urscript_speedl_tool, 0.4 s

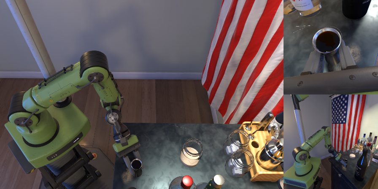R -28 880 329, 40 59 -70, -86 0 -50, 32. Camera 927, -1 78 62, 100 1 0

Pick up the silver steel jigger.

speedl(in_tool([0.086, -0.021, -0.057, 0.01, 0.00, -0.02]), a=5)
rq_move(254)
